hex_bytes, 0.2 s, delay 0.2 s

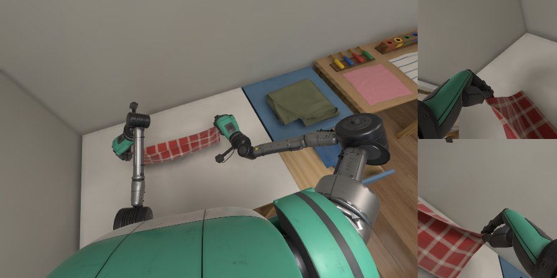R -28 721 504, -32 74 60, -35 -68 65, 0, tips 15 44 124, 22 50 126, 8 51 125, -13 47 122, -28 49 109. L -401 719 387, -3 100 -1, 96 3 26, 0, tips 15 -52 123, 23 -56 127, 4 -48 126, -12 -47 122, -28 -49 109. Base. Camera 1714, -8 86 51, 100 9 0

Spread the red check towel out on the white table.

800800800800800800FEE800800800800800800800800800800800800800800800800800800800800800FFF800800800800800800800800800800800800800800800800800800
